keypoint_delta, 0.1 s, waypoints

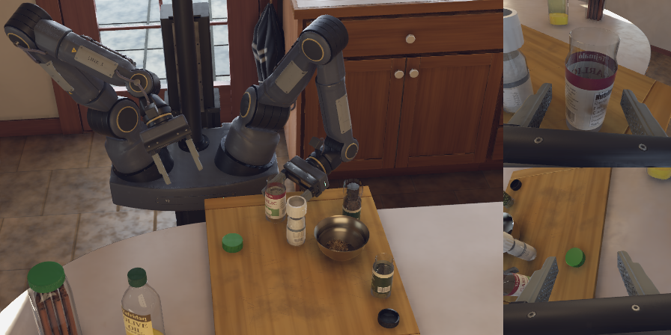R -183 1092 1432, 40 69 -60, -91 26 -31, 69. L 38 1232 1497, -73 26 -63, -65 0 76, 80. Camera 1303, -1 60 80, 100 2 0

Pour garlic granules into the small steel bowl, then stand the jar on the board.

R500500500500500501500500501 L540432530506537524494535516
